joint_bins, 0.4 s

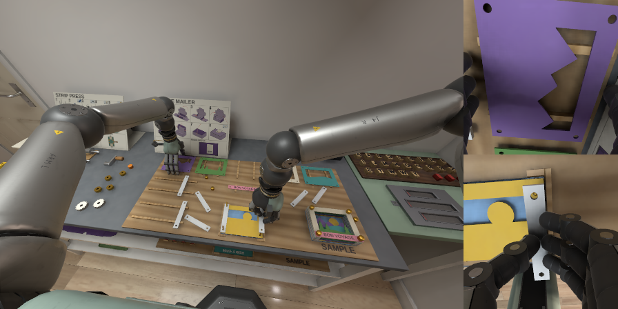R joints 113 20 -114 125 -66 8 -78, 400 -68 84, 1 0 -100, 0 -100 0, 0, tips 0 -10 145, 23 8 147, 0 8 146, -23 8 147. L joints 98 30 -122 55 -71 22 -64, 658 348 28, -2 -2 -100, 100 0 -2, 122, tips 0 71 145, 23 -69 147, 0 -69 147, -23 -69 147. Torso joints 672. Base. Camera 138 11 603, 72 8 -69, 11 -99 0

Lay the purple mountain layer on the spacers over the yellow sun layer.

120 126 123 125 131 118 126 0 128 128 128 128 128 128 128 128 128 128 128 128 127 128 128 128 129 127 128 248 128 128 128 128 128 128 128 128 128 128 128 128 128 128 128 128
